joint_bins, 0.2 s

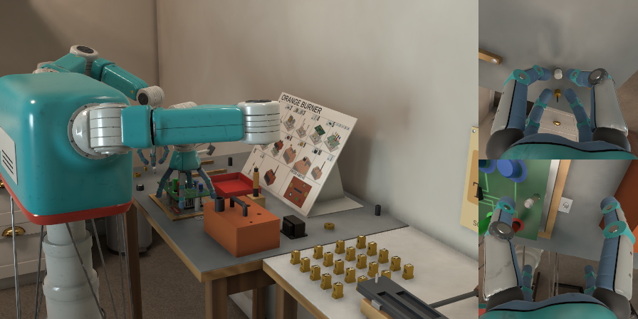R joints 85 46 -80 134 -95 83 50, 294 -119 76, 1 0 -100, -58 -82 -1, 126, tips 0 -73 123, 73 0 123, 0 73 123, -72 0 124. L joints 79 76 -87 124 -93 71 -51, 378 295 44, 0 -1 -100, -43 -90 1, 30, tips 0 22 123, 22 0 123, 0 -22 123, -22 0 123. Torso joints 389. Base. Camera -359 -1467 638, 50 82 -30, 86 -52 0

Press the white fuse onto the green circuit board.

128 128 128 128 128 128 128 254 128 128 128 128 128 128 128 128 128 128 128 128 127 128 128 128 127 127 128 63 128 128 128 128 128 128 128 128 128 128 128 128 128 128 128 128
